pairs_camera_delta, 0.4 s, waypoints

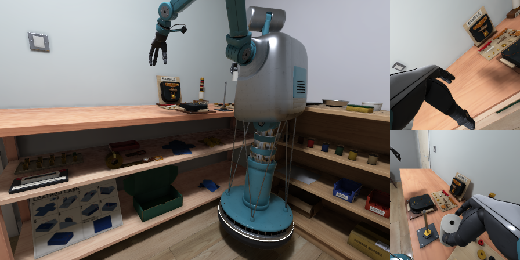R 322 -449 1395, -19 95 -25, -94 -10 31, 29, tips 15 15 124, 15 74 125, 6 45 63. L -179 -335 882, -5 97 24, 67 21 -71, 96, tips 15 12 123, 21 -106 124, 4 -106 125. Base. Camera 996, 5 -97 -24

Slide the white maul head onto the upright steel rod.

R: position x=-65 y=+7 z=-59 rotation rx=-0.4 ry=+0.0 rz=-0.2 grip=-15 thumb thumb_x=+2 thumb_y=+27 thumb_z=-6 index index_x=+3 index_y=-26 index_z=-7 middle middle_x=+0 middle_y=+0 middle_z=+0 | L: position x=+0 y=+0 z=+0 rotation rx=+0.1 ry=+0.0 rz=+0.0 | base forward=+0 left=+0 turn_left=+0.0
